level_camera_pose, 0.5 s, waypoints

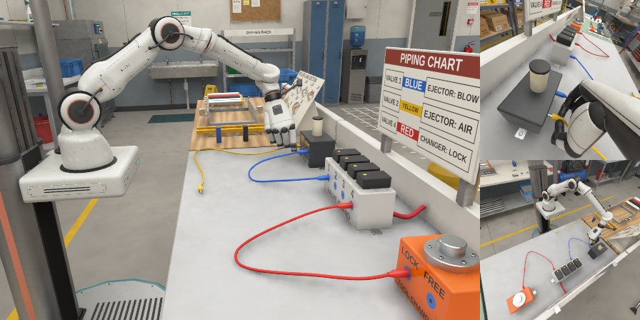R 189 420 1281, 26 95 17, 1 17 -99, 0, tips 25 52 154, 26 80 156, 10 64 89, -14 61 79, -31 59 72. Base. Camera 460, -1 34 94, 100 3 0
R547605570526595517501517401000t500500500i500500500m500500500r500500500l500500500 B500500500

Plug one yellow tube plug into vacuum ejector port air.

R551605571526595517501517401000t505525487i505477486r499500500l501500501
